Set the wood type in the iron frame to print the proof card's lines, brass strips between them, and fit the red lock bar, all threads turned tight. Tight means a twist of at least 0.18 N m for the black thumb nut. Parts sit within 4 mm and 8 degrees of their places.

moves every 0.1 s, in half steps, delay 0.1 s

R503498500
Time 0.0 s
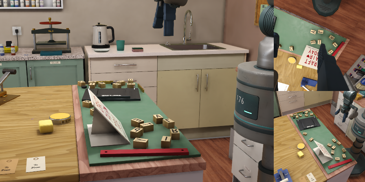C514 R525529538501600500529500404090e605420564

B502496500
B507487500
B514475500
B521463500
B526454500
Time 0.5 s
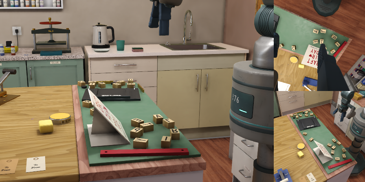C514 R517529545500600501529500404090e597420572

B528448500
B529446500
B529448500
B527453499
B522460499
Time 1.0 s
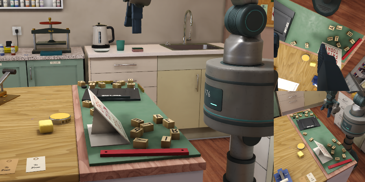C514 R494529568501600500529500404090e575420594

B516470500
B509483500
hold
hold
hold
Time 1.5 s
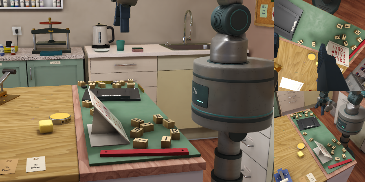C514 R488529574501600500529500404090e569420600

hold
hold
hold
hold
R503498500
R503504500e496508498
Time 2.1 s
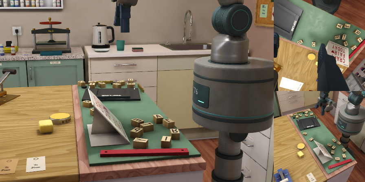C514 R488529575501600500529500404090e568420600

R501518502e496520498
R503532500e496534498
R503544500e493542498
R503548500e493544498
R501546502e493544498
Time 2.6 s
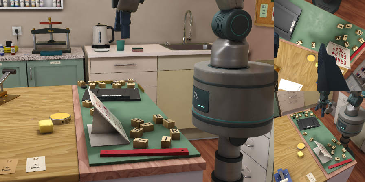C514 R488537574501600500529500404090e568428600

R501540502e496544498
R503540500e497544500
R503538500e497544500
R503538500e497544500
R503540500e497544500
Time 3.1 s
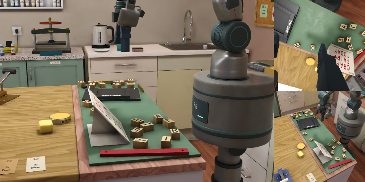C514 R488549575501600500529500404090e568440600

R503540500e497544500
R501536502e497544500
R501526502e501542502
R503514500e500528500
hold
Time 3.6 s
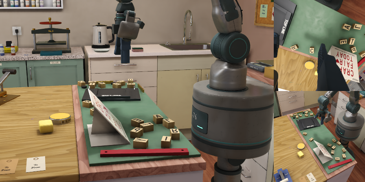C514 R488559575501600500529500404090e568450600

hold
hold
hold
hold
R503500498500496500500
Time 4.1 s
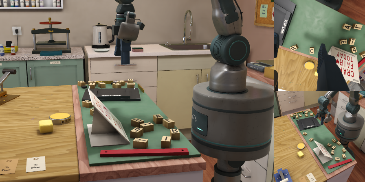C514 R488559574501600500529500404090e568450600

R507504492498488501460
R515516476497470500460
R525528459496452498460
R534544442494430495474
R542556432492416493500
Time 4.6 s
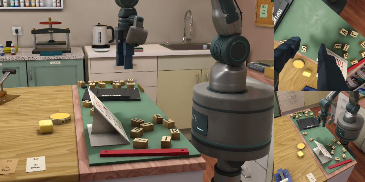C514 R493565566503600498561497421050e567451598

R546562424492408493500
R546564421492404493500
R546564421494404489500
R546562424497404490500
R545562427497408490500
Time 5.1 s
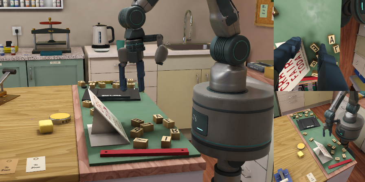C514 R504583545513599501599487496048e557457584

R540562433498416491500
R532556449500436493500
R522548466501456494500
R512530483500476497500
R505514494
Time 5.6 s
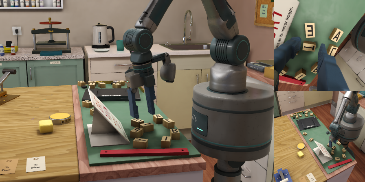C514 R512597533517598510586480547048e551465571

R501502502498498501500
hold
hold
R501498502
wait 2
R502496503
R502496506
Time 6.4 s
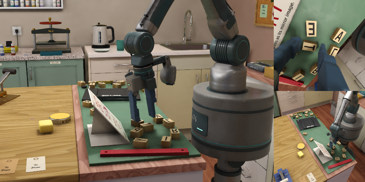C514 R512597533517598509586481547048e551465570

hold
hold
hold
R503500500
R502504499
R502510499
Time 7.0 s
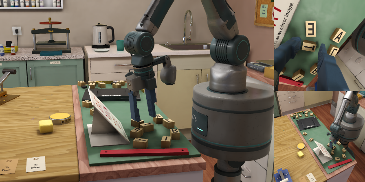C514 R512598533517598509586481547048e551465570

R501518502
R501520502
R501520502
R501514502
R502506503
